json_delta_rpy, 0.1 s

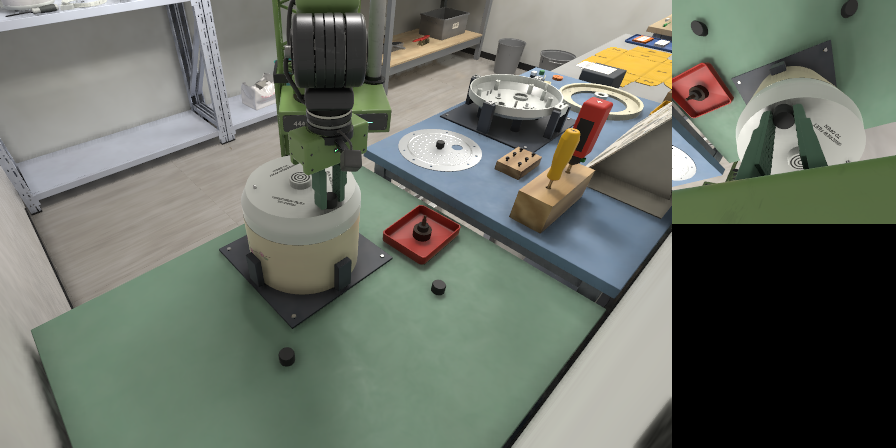R 826 4 178, 0 0 -100, 55 -83 0, 25. Base. Camera 1347 -14 585, -75 4 -66, 5 100 0

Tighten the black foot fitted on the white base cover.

{"arm": {"rotation": {"roll": 0.0, "pitch": 0.0, "yaw": -8.2}, "grip": 0.00}}
